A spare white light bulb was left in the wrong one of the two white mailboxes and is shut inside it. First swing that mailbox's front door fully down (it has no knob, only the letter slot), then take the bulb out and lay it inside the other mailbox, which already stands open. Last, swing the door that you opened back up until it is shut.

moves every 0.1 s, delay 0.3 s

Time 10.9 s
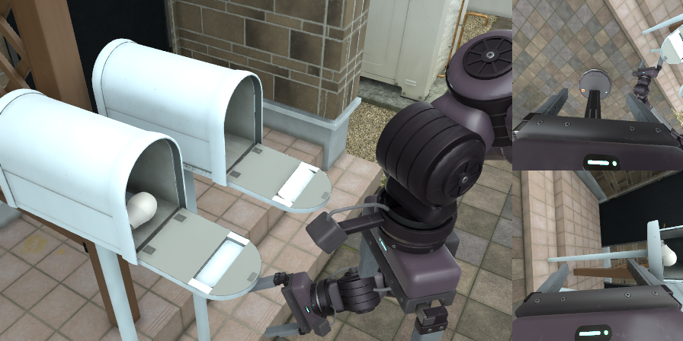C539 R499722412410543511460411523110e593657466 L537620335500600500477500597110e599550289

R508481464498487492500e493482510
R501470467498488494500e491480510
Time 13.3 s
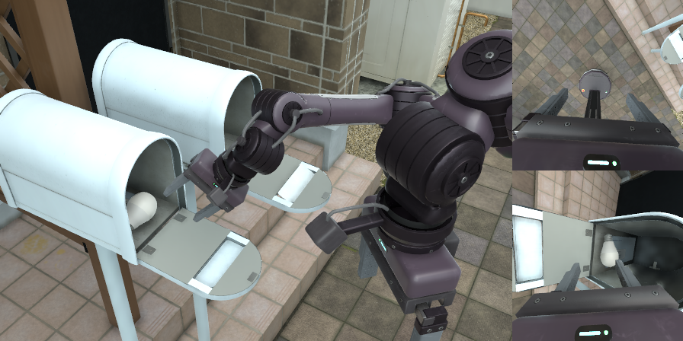C539 R464671436432571516431430517066e574637467 L537620335500600500477500597110e599550289

R485516512497510493500
R482517514497511492500
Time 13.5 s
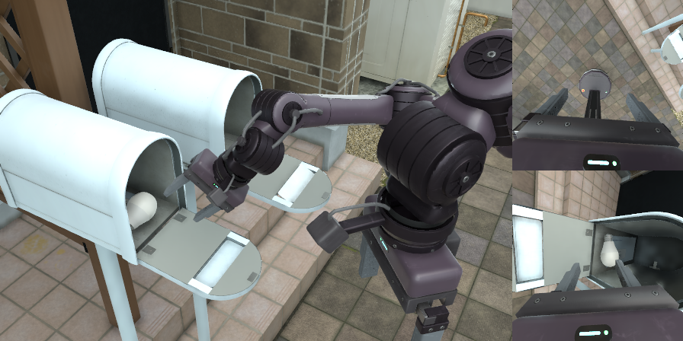C539 R464671436432572517431430517066e573637467 L537620335500600500477500597110e599550289

R482513513498508494500
R483508512499505496500
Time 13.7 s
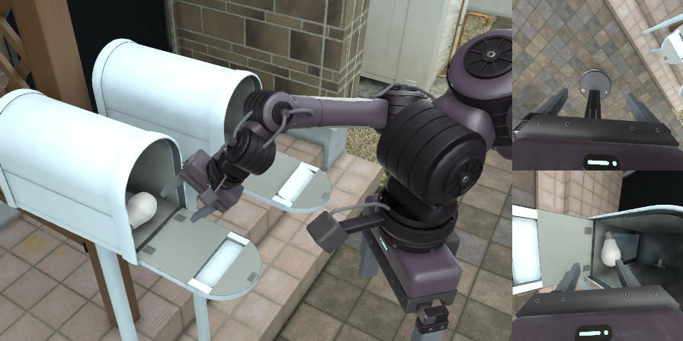C539 R462674438436574519429433522066e570638464 L537620335500600500477500597110e599550289

R482502513500503499500
R480499512
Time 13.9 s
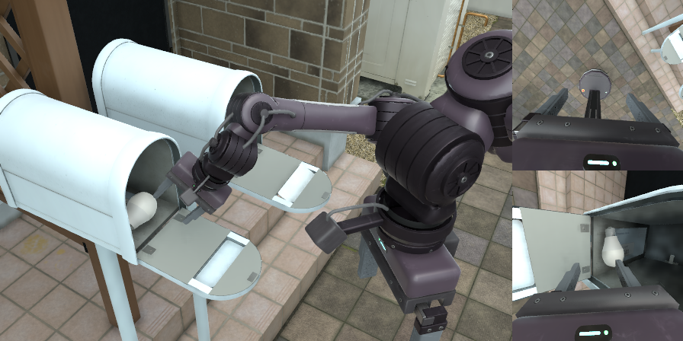C539 R456679442444580522427440531066e563639456 L536620335500600500477500597110e599550289

R482499510
R487501507
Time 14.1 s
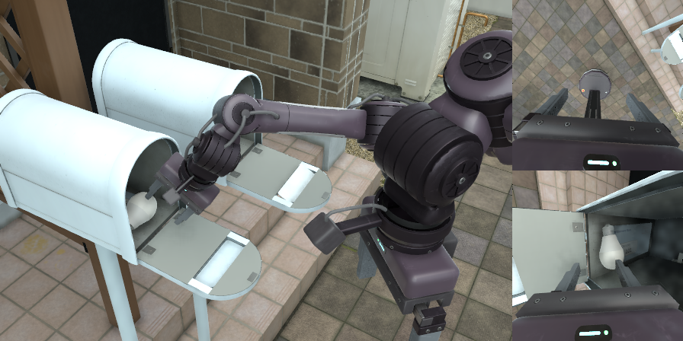C539 R451681445447581524426442534066e560638453 L536620335500600500477500597110e599550289

R492503504
R495505502
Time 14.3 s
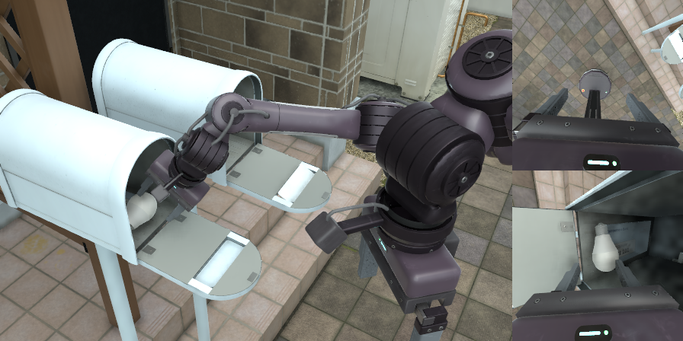C539 R448681447447581524426441534066e559637452 L537620335500600500477500597110e599550289

R497506502
R498505502
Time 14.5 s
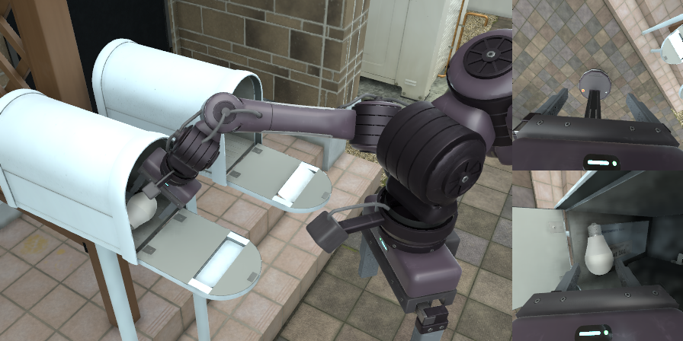C539 R444681449447581524426441534066e557636450 L537620335500600500477500597110e599550289

R499503501
R501500499
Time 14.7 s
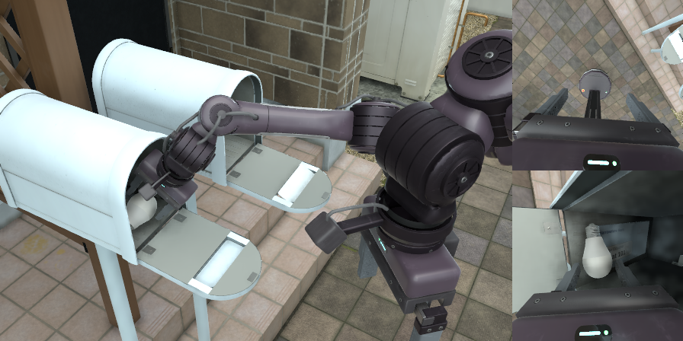C539 R442683450446581524426441534066e556636449 L536620335500600500477500597110e599550289

hold
R503499499500500500497
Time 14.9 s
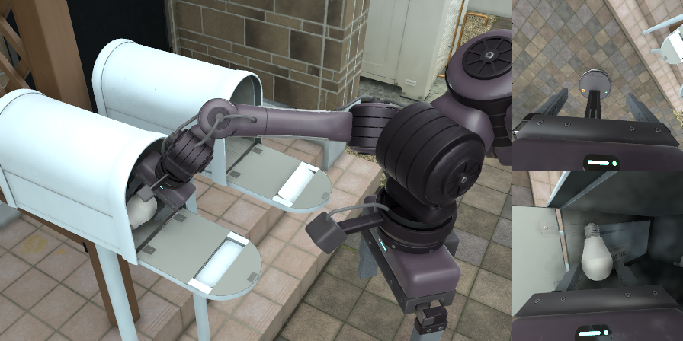C539 R441685450446581524427441534066e555636449 L537620335500600500477500597110e599550289

hold
R502498499
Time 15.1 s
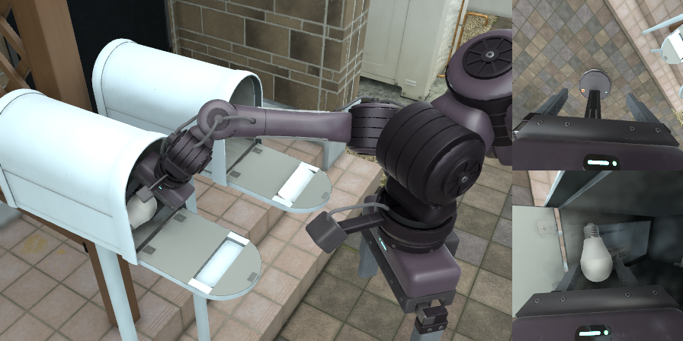C539 R441685450446581524427441534066e555636449 L536620335500600500477500597110e599550289

R502498499500500500497
hold
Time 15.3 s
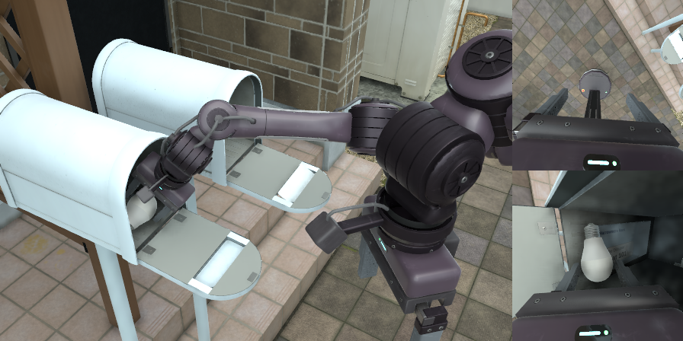C539 R441685450446581524427441534064e556636449 L536620335500600500477500597110e599550289

R502499499500500500497
hold
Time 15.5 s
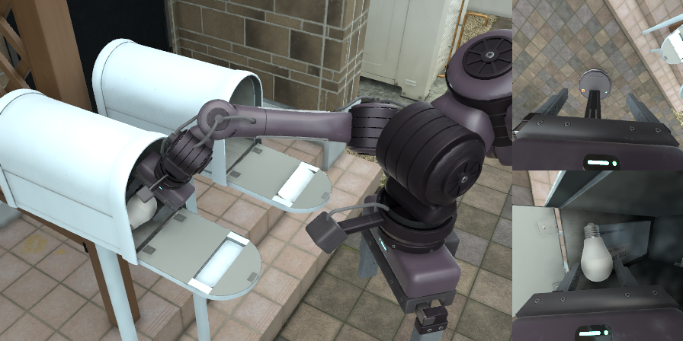C539 R441685450446581524426441534061e555636449 L536620335500600500477500597110e599550289

R502498499500500500497
hold
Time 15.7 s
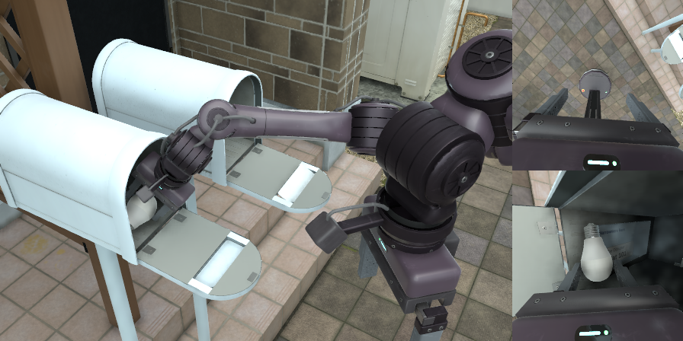C539 R441685450446581524426441534058e555636449 L536620335500600500477500597110e599550289

R502498498500500500497
hold
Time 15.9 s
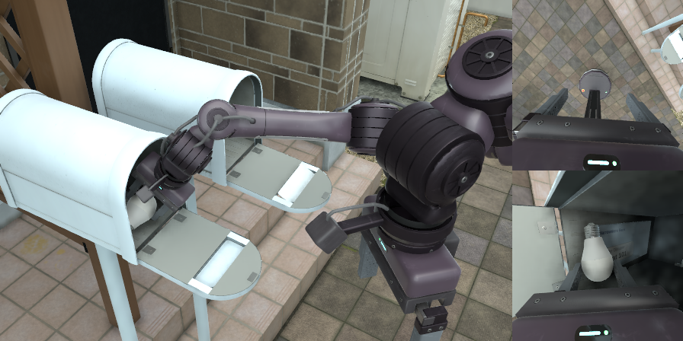C539 R441685450447581524426441534057e555636448 L536620335500600500477500597110e599550289

hold
hold
hold
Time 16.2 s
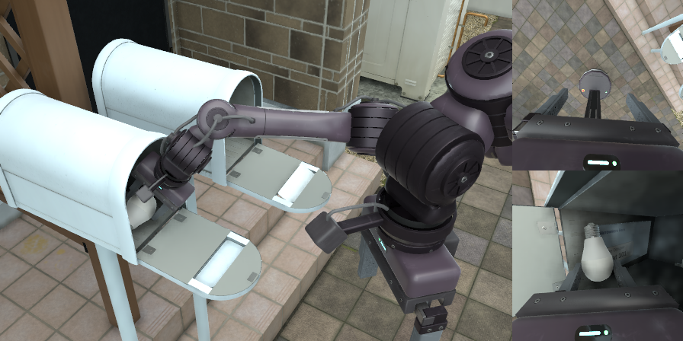C539 R441685450447581524426442534057e555636448 L536620335500600500477500597110e599550289

hold
R504498499
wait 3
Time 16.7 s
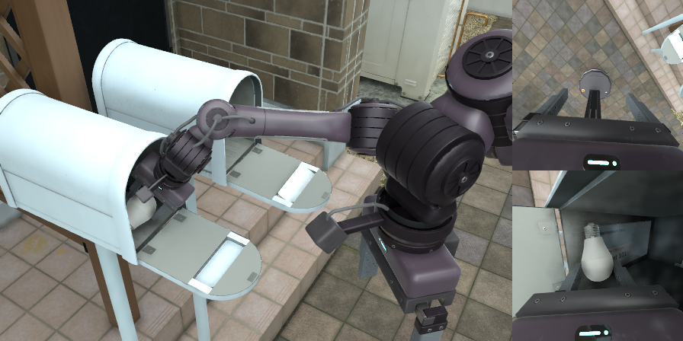C539 R441685450447581524426442534057e555636448 L536620335500600500477500597110e599550289

R508492496
R515486492
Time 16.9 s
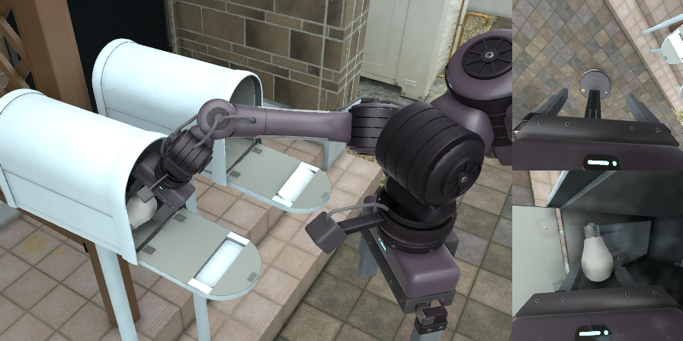C539 R442685450447581524426442534057e556636449 L536620335500600500477500597110e599550289

R524487487
R533491482
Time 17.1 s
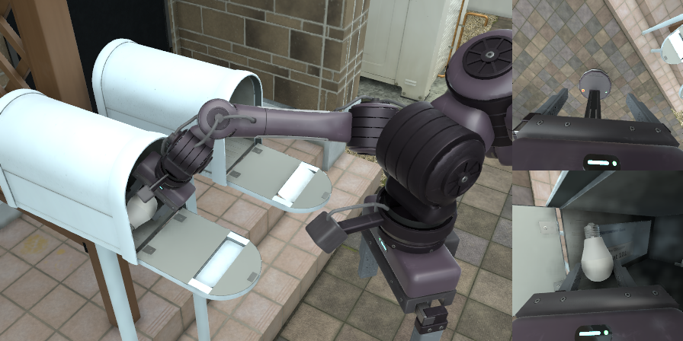C539 R442685450447581524426442534057e556636449 L537620335500600500477500597110e599550289

R540492477e514507513
R543492476
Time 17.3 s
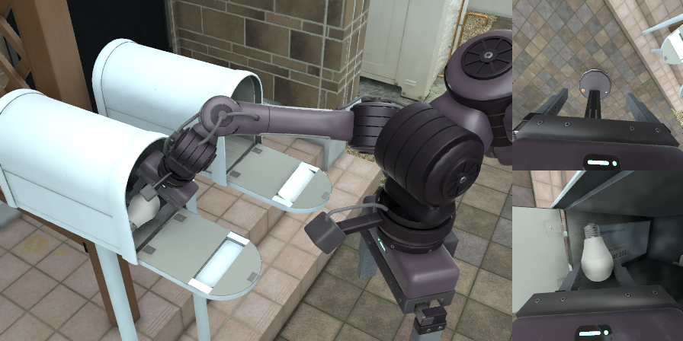C539 R444682449447581524426441534057e557636451 L536620335500600500477500597110e599550289

R543493483
R541494493e515498516
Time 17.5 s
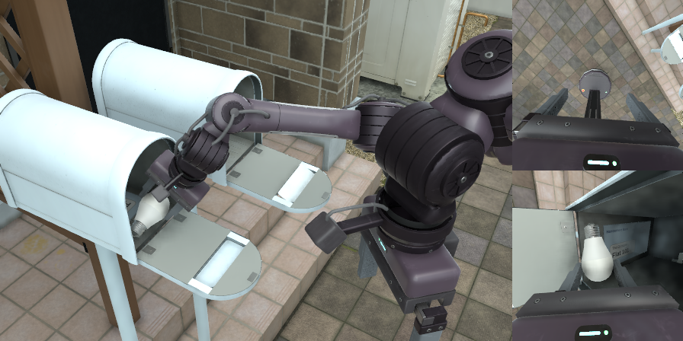C539 R451680445446581524426441534057e560638454 L536620335500600500477500597110e599550289

R537495509500502500500e519484525
R535496523501504500500e523472531
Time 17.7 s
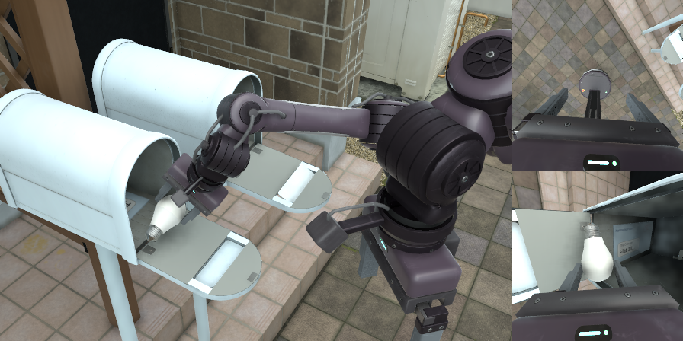C539 R460679440446581524427441534057e564640457 L537620335500600500477500597110e599550289

R534498534500504500500e530468532
R532498540500504501500
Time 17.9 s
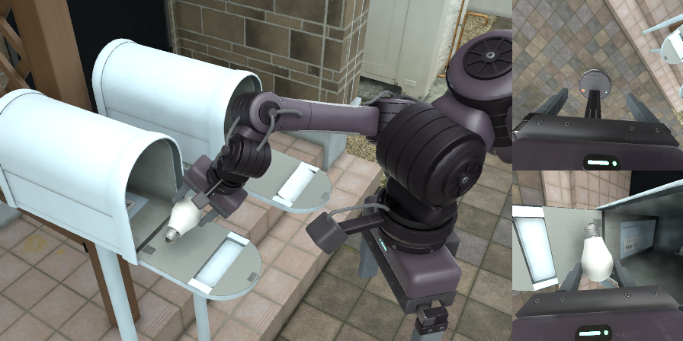C539 R471677439446581524427441534057e570637465 L536620335500600500477500597110e599550289

R531498542500504501500
R531498542500504500500
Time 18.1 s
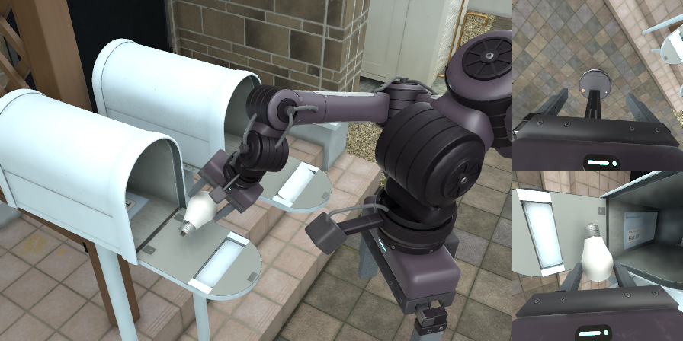C539 R478677445446580527428440536057e577630472 L536620335500600500477500597110e599550289

R531497541501504500500
R531497541501504501500
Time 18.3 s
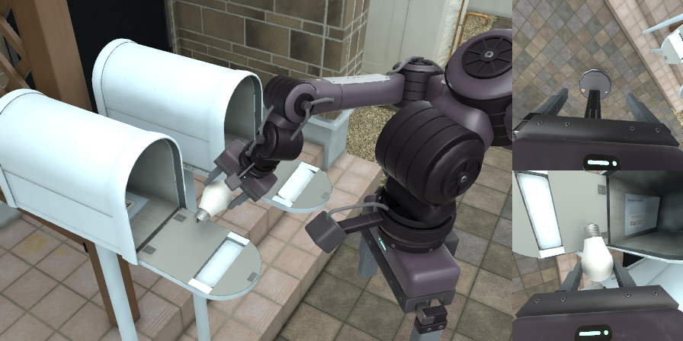C539 R484677455447580528430439538057e585622478 L537620335500600500477500597110e599550289

R531497541501504501500e532450503
R530497541501504501500e530459499
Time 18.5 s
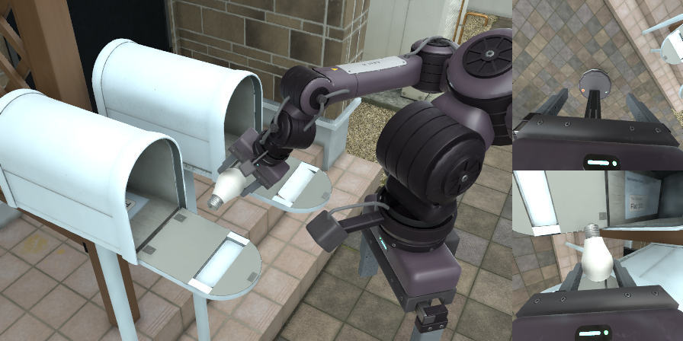C539 R491677465448580530431439540057e593612482 L537620335500600500477500597110e599550289

R529497540500503501500
R528497538500503501500
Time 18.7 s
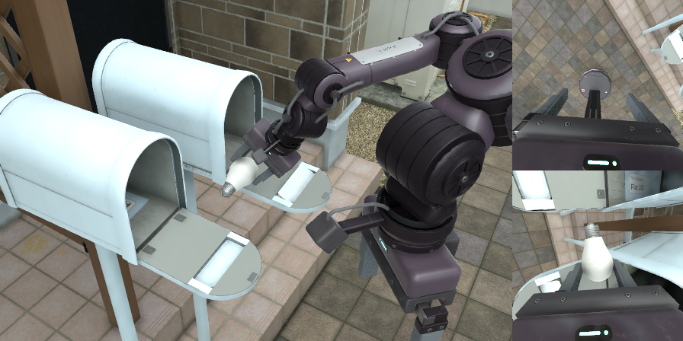C539 R495676472448579532432439541057e597605483 L537620335500600500477500597110e599550289

R523498530501503501500
R516498520
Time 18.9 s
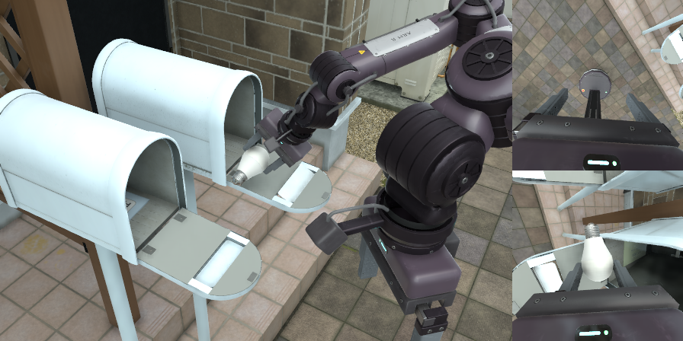C539 R503676483448578534434438543057e607592482 L537620335500600500477500597110e599550289

R508498510500501500500
hold
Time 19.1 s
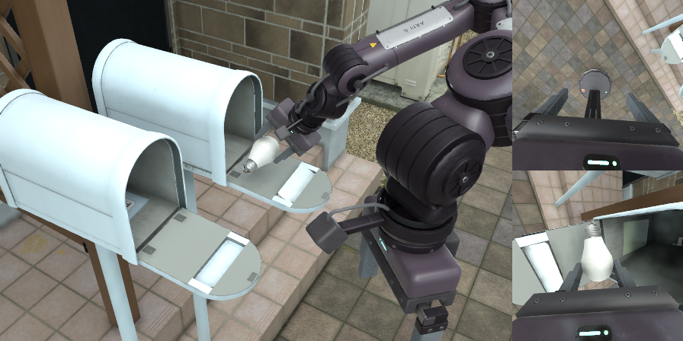C539 R509676491449578536436437544057e611586481 L537620335500600500477500597110e599550289

hold
R502499499
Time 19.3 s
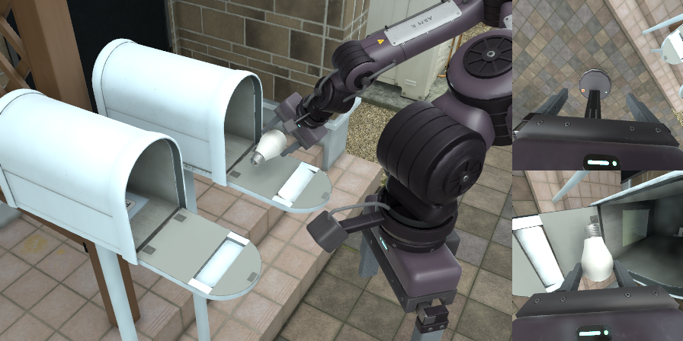C539 R511676495449578536436437545057e613585480 L537620335500600500477500597110e599550289

R500499500
R489501505
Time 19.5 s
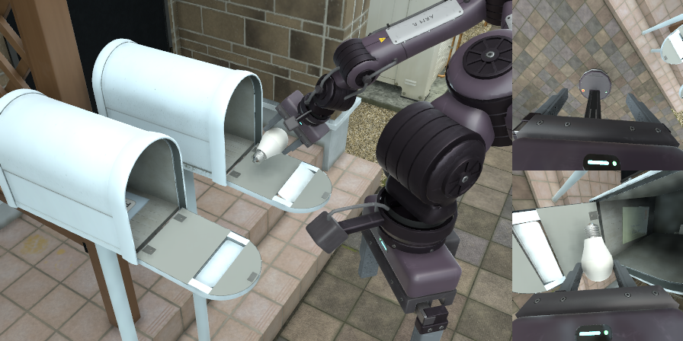C539 R511675495449578536437437545057e613585481 L537620335500600500477500597110e599550289

R476505510
R464508515501501500500
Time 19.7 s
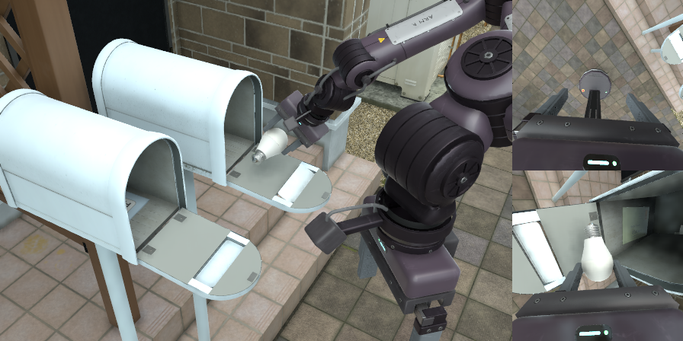C539 R511676495449578536436437545057e612585481 L536620335500600500477500597110e599550289

R459509517
R463507516
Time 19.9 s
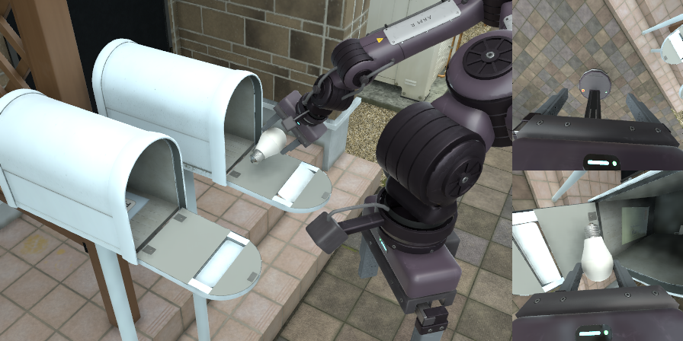C539 R509676496449578536436437545057e611587481 L537620335500600500477500597110e599550289

R470504515
R475501514
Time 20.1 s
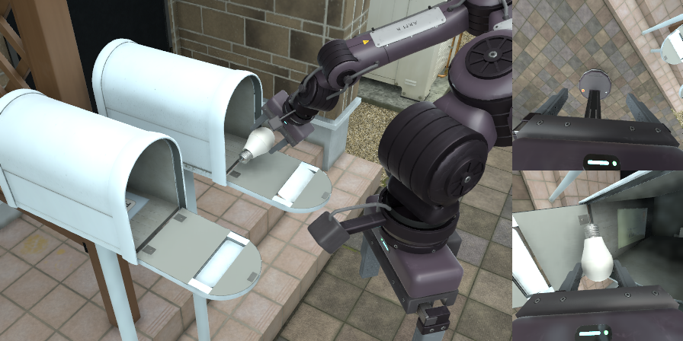C539 R501678500449578537437437545057e605594483 L537620335500600500477500597110e599550289

R479500512
R485502508
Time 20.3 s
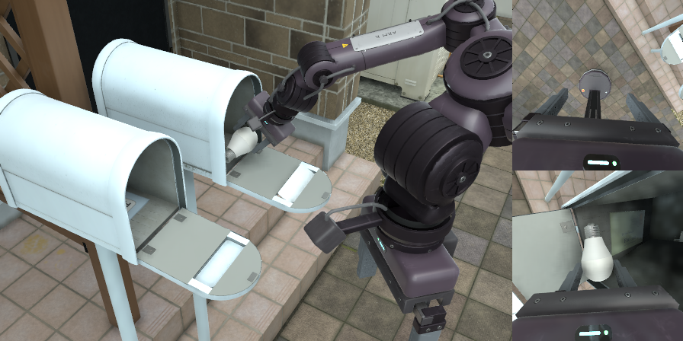C539 R490680504450578537436438545057e597606483 L536620335500600500477500597110e599550289

R491503505
R495504503
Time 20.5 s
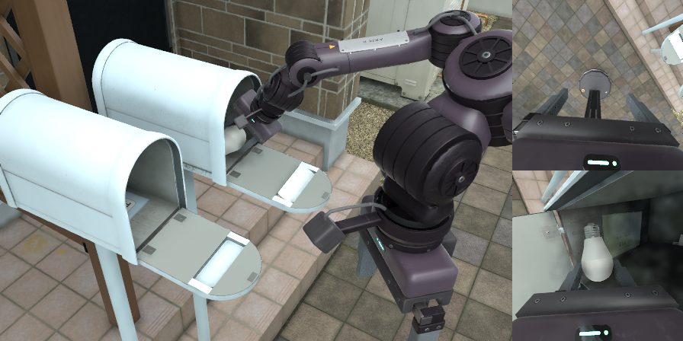C539 R484681507450578537437437545057e593613482 L536620335500600500477500597110e599550289

R497504502
hold
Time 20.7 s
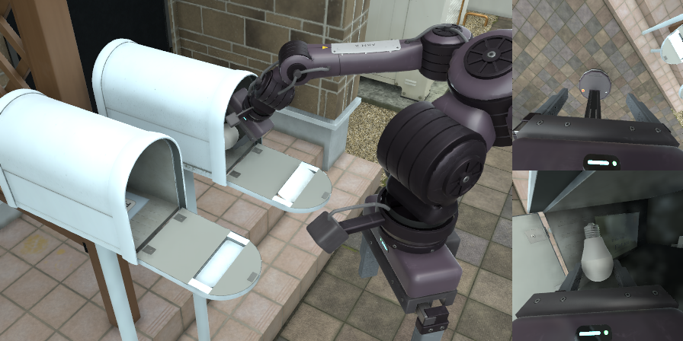C539 R482682509450578537437437545057e592615482 L537620335500600500477500597110e599550289

R502500499500501500508
hold
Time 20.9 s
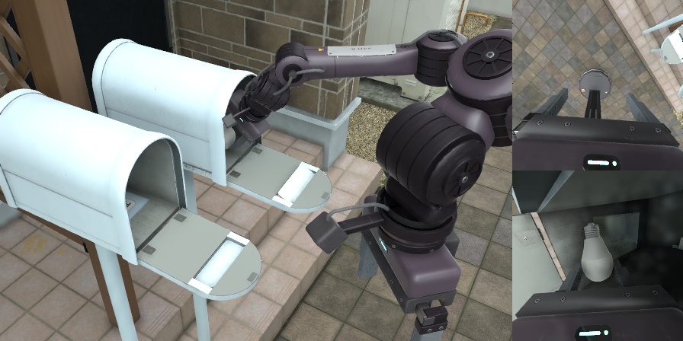C539 R480683510449578537437437545057e590618481 L536620335500600500477500597110e599550289

hold
hold
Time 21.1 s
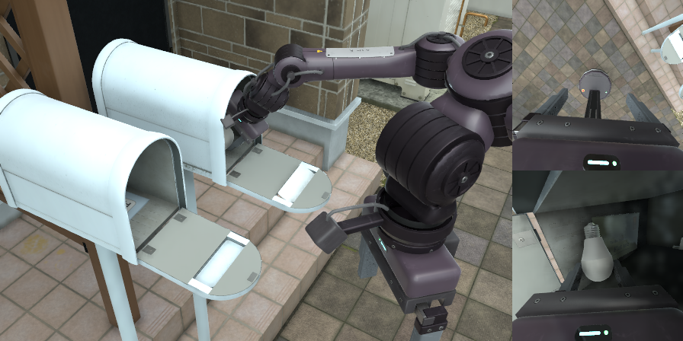C539 R479683510449578537437437545057e590618481 L537620335500600500477500597110e599550289

hold
hold
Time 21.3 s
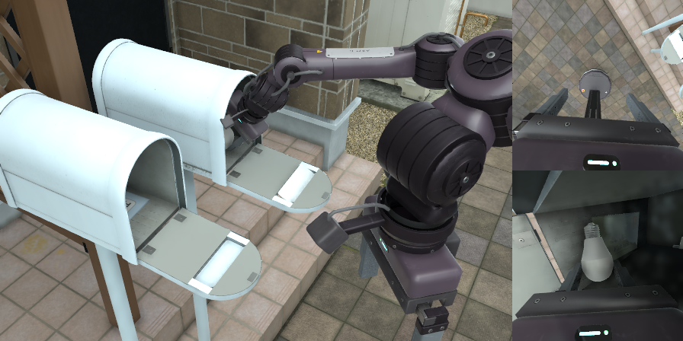C539 R479683510449578538437437546060e590618481 L537620335500600500477500597110e599550289

R502498499
hold
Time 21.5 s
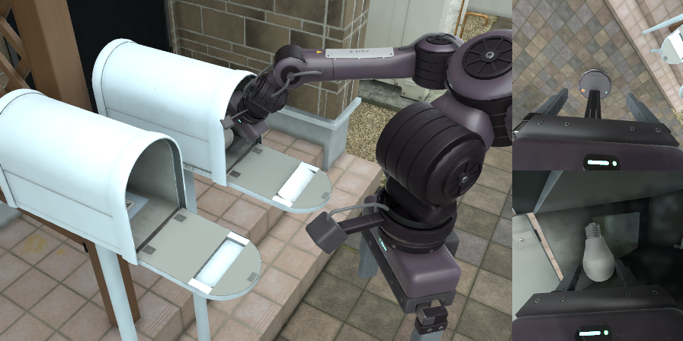C539 R479684510450578538437437546065e589618480 L536620335500600500477500597110e599550289

hold
R505494497500500500507
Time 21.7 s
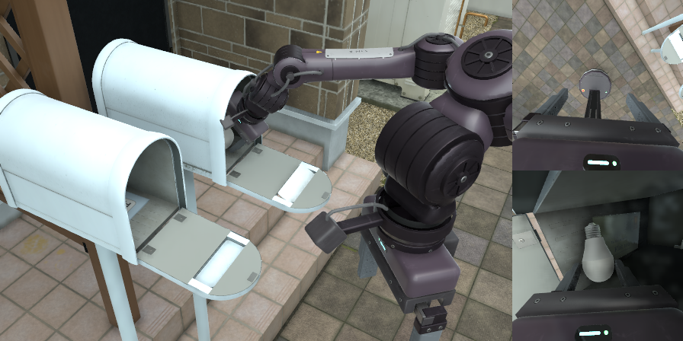C539 R479684510450578538437437546065e590618481 L536620335500600500477500597110e599550289

R509489494
R515487491
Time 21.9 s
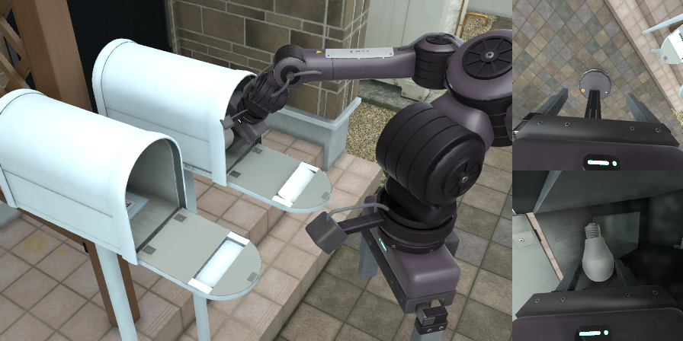C539 R479684510450578538437437546065e590618481 L537620335500600500477500597110e599550289

R522490487
R531492482
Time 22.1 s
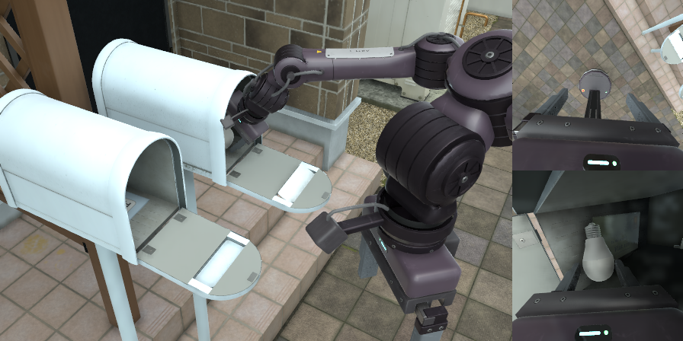C539 R480682510450578538437437546066e591616481 L536620335500600500477500597110e599550289

R539492478
R543488476
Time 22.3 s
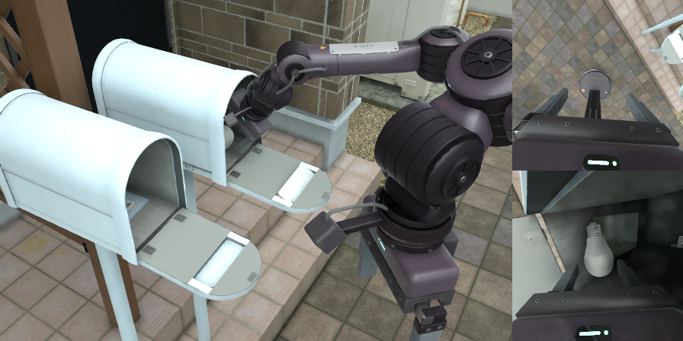C539 R483680508450578538437437546072e594610482 L536620335500600500477500597110e599550289

R542485477
R534485481
